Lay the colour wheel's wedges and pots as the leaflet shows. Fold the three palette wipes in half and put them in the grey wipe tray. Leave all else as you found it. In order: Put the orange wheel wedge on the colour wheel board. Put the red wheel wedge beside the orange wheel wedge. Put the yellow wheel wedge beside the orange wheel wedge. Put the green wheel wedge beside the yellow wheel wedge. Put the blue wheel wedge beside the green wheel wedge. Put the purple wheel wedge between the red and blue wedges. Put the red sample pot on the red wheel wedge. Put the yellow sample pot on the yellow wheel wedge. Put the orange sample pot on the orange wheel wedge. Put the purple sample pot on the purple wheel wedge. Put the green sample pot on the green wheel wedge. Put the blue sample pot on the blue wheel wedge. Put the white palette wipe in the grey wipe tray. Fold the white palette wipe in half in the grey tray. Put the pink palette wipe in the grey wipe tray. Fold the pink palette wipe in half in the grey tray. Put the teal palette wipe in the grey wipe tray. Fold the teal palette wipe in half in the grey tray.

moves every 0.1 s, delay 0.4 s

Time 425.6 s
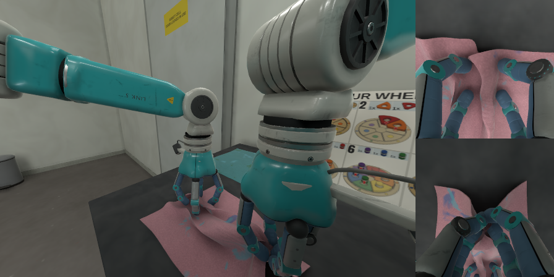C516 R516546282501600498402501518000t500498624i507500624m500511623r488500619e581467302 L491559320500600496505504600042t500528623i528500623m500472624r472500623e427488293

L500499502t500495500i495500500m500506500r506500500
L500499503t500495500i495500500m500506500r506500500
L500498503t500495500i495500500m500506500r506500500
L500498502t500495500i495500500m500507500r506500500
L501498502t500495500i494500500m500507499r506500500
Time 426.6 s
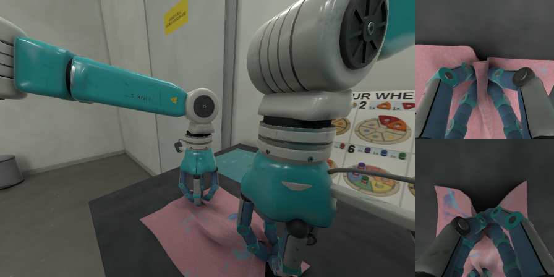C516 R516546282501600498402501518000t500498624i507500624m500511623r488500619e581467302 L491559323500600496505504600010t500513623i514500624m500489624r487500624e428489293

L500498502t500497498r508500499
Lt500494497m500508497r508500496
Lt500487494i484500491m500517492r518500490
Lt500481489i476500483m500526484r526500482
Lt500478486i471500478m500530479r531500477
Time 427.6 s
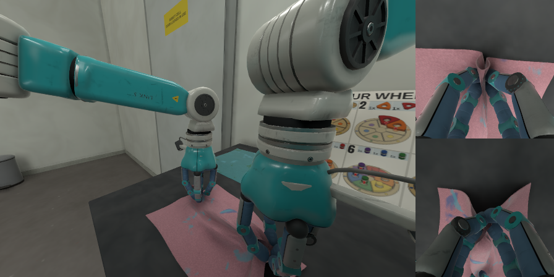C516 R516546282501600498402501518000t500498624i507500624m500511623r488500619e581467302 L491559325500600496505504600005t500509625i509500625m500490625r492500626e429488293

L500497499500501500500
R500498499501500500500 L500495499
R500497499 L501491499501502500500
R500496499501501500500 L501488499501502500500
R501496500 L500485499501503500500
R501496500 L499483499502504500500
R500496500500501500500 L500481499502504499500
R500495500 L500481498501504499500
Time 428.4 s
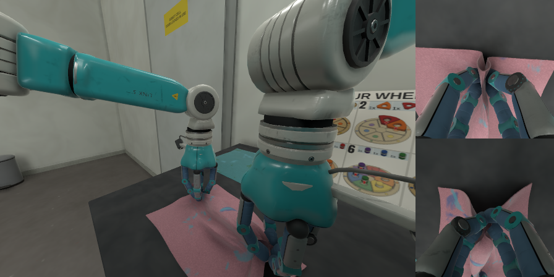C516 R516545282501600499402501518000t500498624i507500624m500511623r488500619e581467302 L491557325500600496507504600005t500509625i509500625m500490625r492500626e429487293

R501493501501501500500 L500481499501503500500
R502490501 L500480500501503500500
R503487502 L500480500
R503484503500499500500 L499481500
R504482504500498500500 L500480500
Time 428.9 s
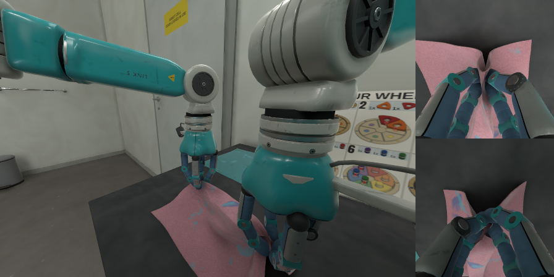C516 R516544283501600499402501519000t500498624i507500624m500511623r488500619e582466302 L491548325500600499513501599005t500509625i509500625m500490625r492500626e427482294

R504482504500498500500 L500480501
R503483504500498500500 L499481501
R503482505500498500500 L498481501
R504482505500497500500 L499481501500498500500
R505482506500496500500 L499480502500497500500
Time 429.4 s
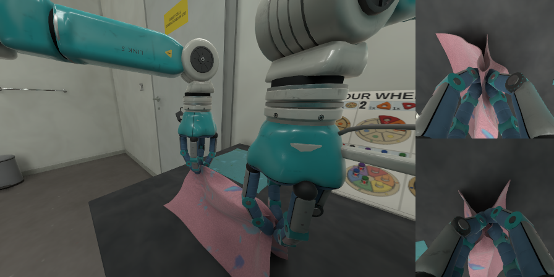C516 R518537285501600500402501519000t500498624i507500624m500511623r488500619e585461301 L491538325500600500516500599005t500509625i509500625m500490625r492500626e426477294

R505482508500495500500 L498480502500495500500
R506481509501494500500 L497481501500494500500
R506481510500493500500 L497481502500493501500
R506481510500493500500 L497481502500493501500
R505482510500493500500 L497481501500493500500
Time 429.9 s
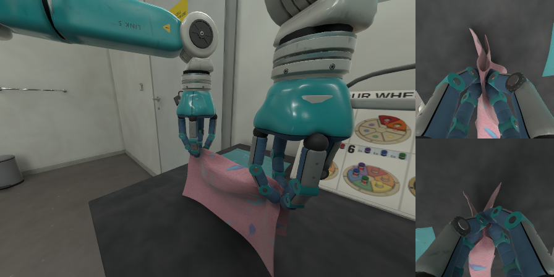C516 R520528288500600500401500513000t500498624i507500624m500511623r488500619e589456298 L490529326500600500514500599005t500509625i509500625m500490625r492500626e426471294

R505483509500493500500 L496482501501493500500
R504485507500494500500 L497485501501494500500
R504487506501496500500 L499487501500496500500
R503490504501497500500 L499490501500497500500
R502493502500498500500 L499493500500498500500
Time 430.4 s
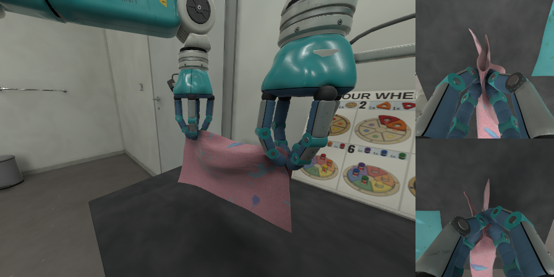C516 R523518293500600500400500501000t500498624i507500624m500511623r488500619e594453295 L489519328500600500501500600005t500509625i509500625m500490625r492500626e425466293

R500496501 L499496499
L500497499500499500500
R500499499
L500499499
hold
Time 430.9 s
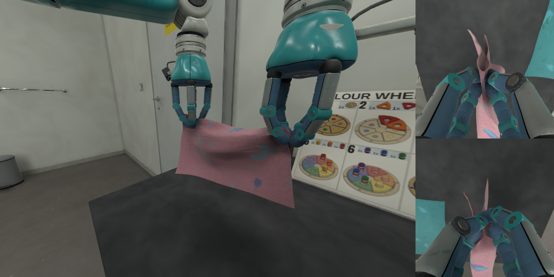C516 R524513297500600500400500493000t500498624i507500624m500511623r488500619e597451294 L488514329500600500494500600005t500509625i509500625m500490625r492500626e425463293

hold
hold
hold
hold
hold
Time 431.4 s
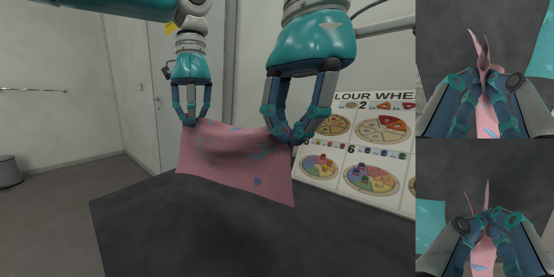C516 R524513297500600500400500493000t500498624i507500624m500511623r488500619e597451294 L488513329500600500493500600005t500509625i509500625m500490625r492500626e425463292

hold
hold
hold
hold
hold
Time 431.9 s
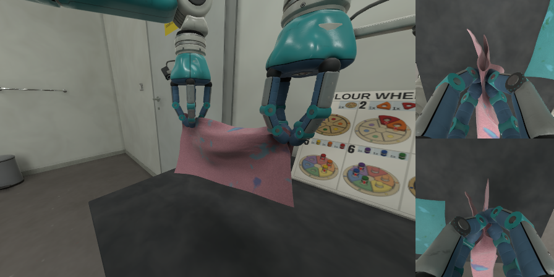C516 R524513297500600500400500493000t500498624i507500624m500511623r488500619e597451294 L488514329500600500493500600005t500509625i509500625m500490625r492500626e425463292

hold
hold
hold
hold
R501498501500498500500e500498499 L499497500500499500500
R502497504500496500500e500496498 L499496500501497500500
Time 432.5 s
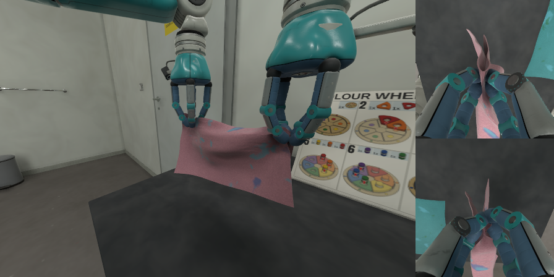C516 R524513297500600500400500493000t500498624i507500624m500511623r488500619e597451294 L488514329500600500493500600005t500509625i509500625m500490625r492500626e425463292

R503495508501495499500e501498499 L498495500501495499500
R504494511501493499500 L496495500501493499500
R505494514501490499500 L495493502501491499500
R506493517502489499500 L495492502502489499500
R506492518502488499500 L494491502502488499500
R506491519502487499500 L494491502502487499500
R505491520502487499500 L495491501502487499500
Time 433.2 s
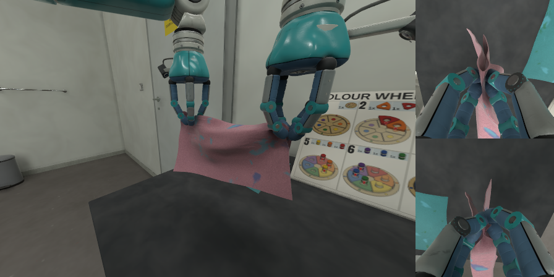C516 R526512300501600501401501486000t500498624i507500624m500511623r488500619e597450293 L487512329501600501486499599005t500509625i509500625m500490625r492500626e424462292

R505491521502488499500 L496491501502488499500
R505491521503488499500r513500493 L496491501502488499500
R505492520503488499500 L497492501502488499500
R504492520502487499500 L497492500503487500500
R503492521502487499500 L497492500503487500500
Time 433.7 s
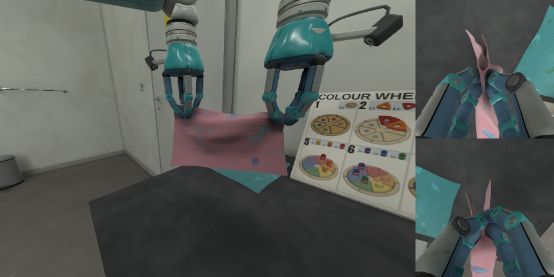C516 R528508311502600505407503464000t500498624i507500624m500511623r488500619e599451293 L484509331502600505464496593005t500509625i509500625m500490625r492500626e420460291

R503493521503487500500 L498493500502488500500
R503494521503488500500e499499500 L499494500502488500500
R502494521502488500500 L500493500502487500500
R501494521502487500500 L500494500502487500500
R501496522503487500500 L500496500502488500500
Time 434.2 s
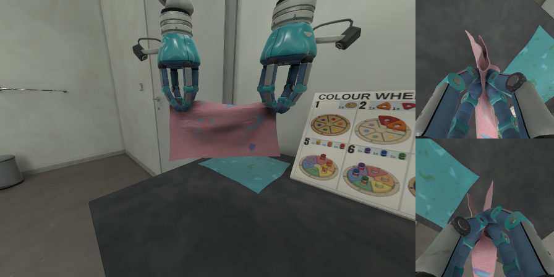C516 R531504323502600509418507443000t500498624i507500624m500511623r488500619e598452293 L482505332502600510443493582005t500509625i509500625m500490625r492500626e418457290

R501497522503488500500 L501497500503488500500
R500498521503488500500 L502498500503488500500
R499499519502488500500 L502498500502489500500
R500499517502490500500 L502499500502490500500
R500499514502492500500 L501499499502492500500
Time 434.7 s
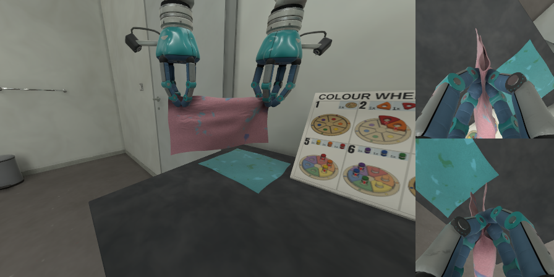C516 R532502335499599513433509426000t500498624i507500624m500511623r488500619e597453294 L481502332499599513426491567005t500509625i509500625m500490625r492500626e419454290

R500498509501494500500 L501498499501494500500
R500498506501496500500 L500498499500496501500
L500499499500498501500
hold
hold
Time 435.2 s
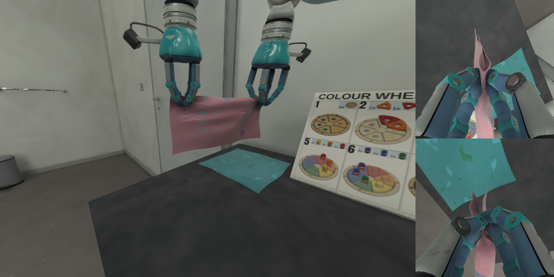C516 R531502345496599516449512415000t500498624i507500624m500511623r488500619e594455296 L482502333496599517415488551005t500509625i509500625m500490625r492500626e420453290

hold
hold
hold
L499498499
hold
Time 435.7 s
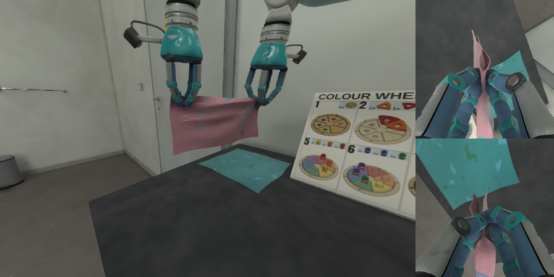C516 R531502347495598517452513413000t500498624i507500624m500511623r488500619e593456297 L482502333495598517413487547005t500509625i509500625m500490625r492500626e421453290

hold
L500498498
hold
hold
hold
hold
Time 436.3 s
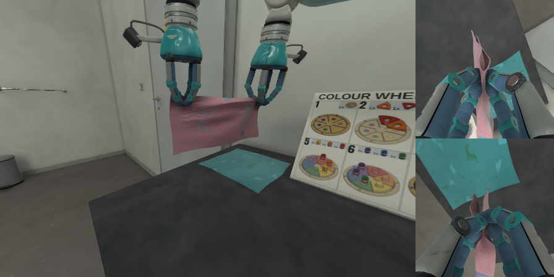C516 R531502347495598517452513413000t500498624i507500624m500511623r488500619e593456297 L482502333495598517413487548005t500509625i509500625m500490625r492500626e421453290

hold
R499498499 L501499500
R498498499 L502499500
hold
hold
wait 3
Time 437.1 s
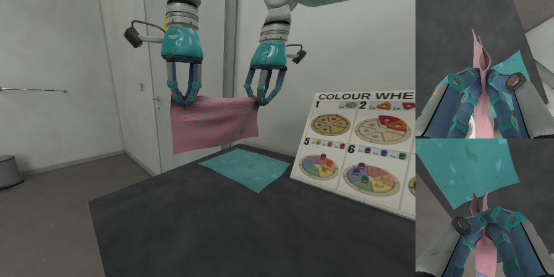C516 R531502347495598517452513413000t500498624i507500624m500511623r488500619e593456297 L483502333495598517413487547005t500509625i509500625m500490625r492500626e422453290

B498500500
B493500500
B486500500
B478500500
B471500500
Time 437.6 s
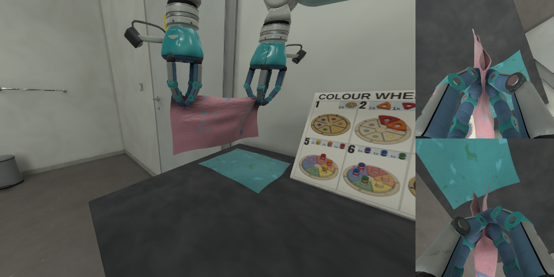C516 R531502347495598517452513413000t500498624i507500624m500511623r488500619e593456297 L483502333495598517413487547005t500509625i509500625m500490625r492500626e422453290

B464500500
B457500499
B451500499
R500498497 B445500499
B441500499
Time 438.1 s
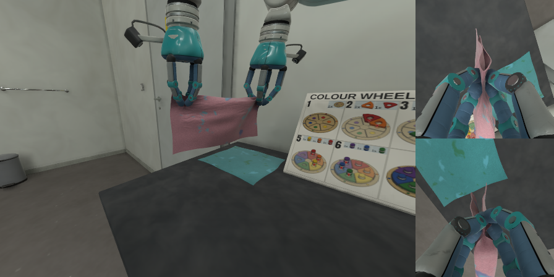C516 R531502347495598517452513413000t500498624i507500624m500511623r488500619e593456299 L483502333495598517413487548005t500509625i509500625m500490625r492500626e422453291

B436500499
B433500498
B430500498
B429500498
B428500498
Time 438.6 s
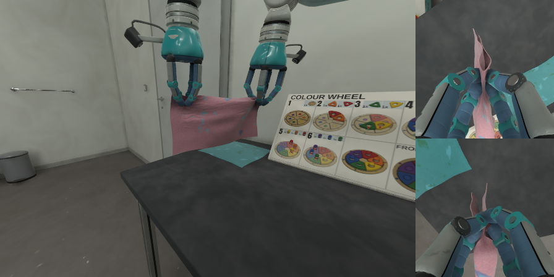C516 R531502347495598517452513413000t500498624i507500624m500511623r488500619e593456297 L483502333495598517413487548005t500509625i509500625m500490625r492500626e422453289

B427500498
B428500499
B430500499
B433500499
L500499500 B436500499
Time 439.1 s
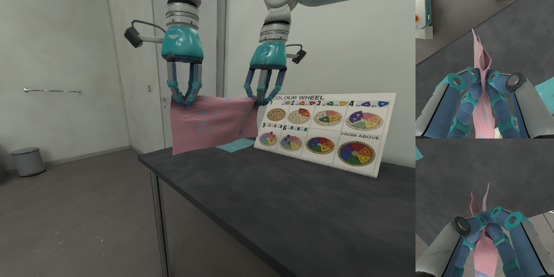C516 R531502347495598517452513413000t500498624i507500624m500511623r488500619e592456300 L483502333495598516413487548005t500509625i509500625m500490625r492500626e421453293

B441500499
B445500499
B449500499
B457500499
B463500499
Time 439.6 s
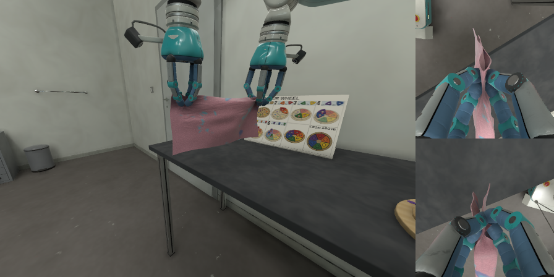C516 R531502347495598517452513413000t500498624i507500624m500511623r488500619e592456300 L483502333495598517413487547005t500509625i509500625m500490625r492500626e422453293

B470500499
B477500499
B485500499
B492500499
B498500497
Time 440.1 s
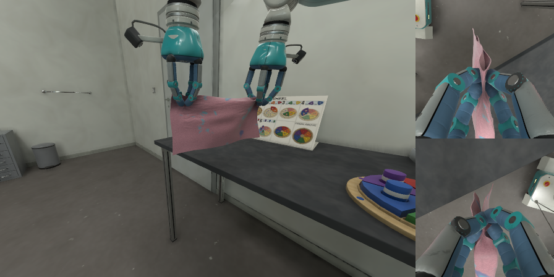C516 R530502347495598517452513413000t500498624i507500624m500511623r488500619e593456299 L483502333495598517413487547005t500509625i509500625m500490625r492500626e422453291

B500500491
B501500482
B501500473
R501498499 L501498499 B500499464
R501499500 L501499500 B500497456
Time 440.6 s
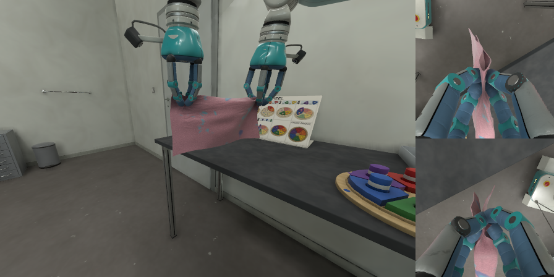C516 R530502347495598517452513413000t500498624i507500624m500511623r488500619e593456297 L483502333495598517413487547005t500509625i509500625m500490625r492500626e422453289

B500496448
R501499499 B500494443
L501499500 B500492437
R501499500 L501499500 B501490431
B500487429
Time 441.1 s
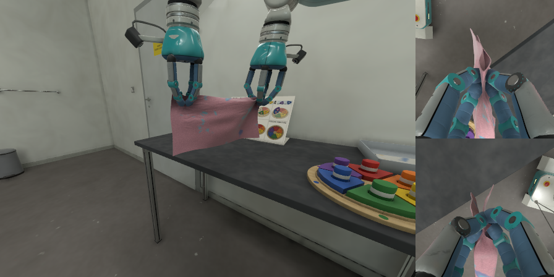C516 R531501347495598517452513413000t500498624i507500624m500511623r488500619e591456299 L483502333495598517413487548005t500509625i509500625m500490625r492500626e421453288

B499484428
R499498499 B499481426
L501499499 B499478423
B499475426
R500499500 L500499500 B499472427
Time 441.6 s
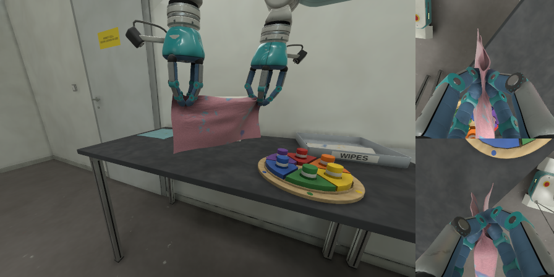C516 R531502347495598517452513413000t500498624i507500624m500511623r488500619e591456299 L483502333495598517413487547005t500508625i509500625m500490625r492500626e420453288

B499469431
B498465439
B498462443
B498459447
B497456457
